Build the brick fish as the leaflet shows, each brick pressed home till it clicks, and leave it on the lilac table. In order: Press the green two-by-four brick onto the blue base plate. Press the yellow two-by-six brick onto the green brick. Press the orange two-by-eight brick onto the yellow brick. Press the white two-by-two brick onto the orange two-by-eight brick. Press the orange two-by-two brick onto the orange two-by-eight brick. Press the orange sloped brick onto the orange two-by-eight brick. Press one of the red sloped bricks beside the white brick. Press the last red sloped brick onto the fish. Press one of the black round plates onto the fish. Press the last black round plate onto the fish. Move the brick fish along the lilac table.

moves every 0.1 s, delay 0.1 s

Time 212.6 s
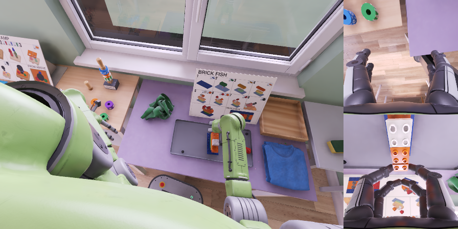C563 R562700332503595532400500510026t518480646i518521647m482507642r482495642e553633236 L415675319500600500594500465126t518574647i518426647m482426647r482574647e461621258

R500508500498500501500t500519493i499472489m500489495r500511495
R500508500497500501500
R501506499501500502500
R501505497506500503500
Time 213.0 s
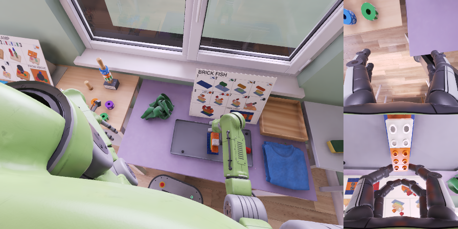C563 R562701333502595531400499509025t518480646i518521647m482507642r482495642e553633238 L415675319500600500594500465126t518574647i518426647m482426647r482574647e462621259

R500505497505500498500
R498506498501500493500
R499507500495500497500t501518493i499473489m500490495r500510495
R501507501491500503500
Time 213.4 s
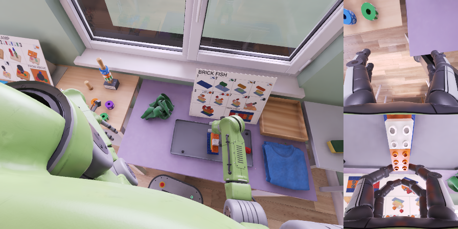C563 R562701333505594535400502509025t518479647i518520646m482507642r482495642e553633236 L415674319500600500594500465126t518574647i518426647m482426647r482574647e462621259

R501504500496500503500i499474490r500509495
R500501498503500501500
R500500497
R500500498502500500500
